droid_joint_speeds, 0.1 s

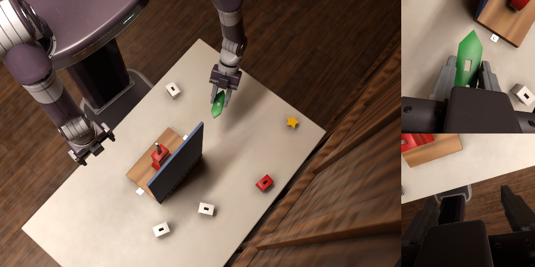R joints 11 15 35 112 1 19 -12, 359 -247 356, 0 0 -100, 0 -100 0, 94. L joints 15 45 60 64 -93 -33 20, 454 168 187, 27 -49 -83, -88 -48 0, 35. Torso joints 907. Base. Camera 775 -249 1487, -21 21 -96, 69 72 1

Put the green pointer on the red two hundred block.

[0.01, 0.00, 0.00, 0.00, 0.00, 0.00, -0.01, 0.00, -0.48, -0.71, 0.17, 0.56, 0.21, 0.07, -0.01, 0.69, 0.000, 0.000, 0.000, 0.00]
